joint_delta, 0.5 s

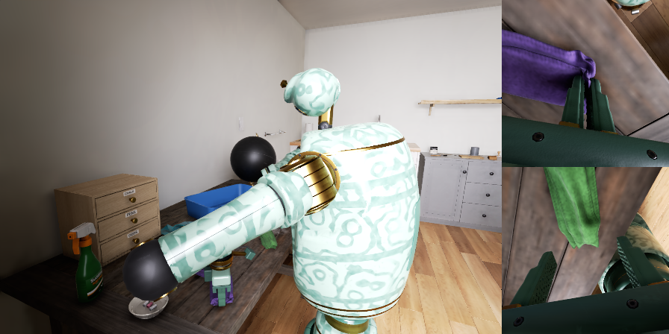R joints 87 58 -100 140 100 -100 170, 319 -214 89, -1 -1 -100, -83 -56 2, 70. L joints 72 53 -99 133 78 -88 -36, 323 176 15, 5 -10 -99, -54 84 -11, 5. Torso joints 277. Base. Camera -47 774 539, 41 -89 -19, -91 -42 0

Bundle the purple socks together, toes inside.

R500500500501500500501500 L563435482480630395575499 B500500500
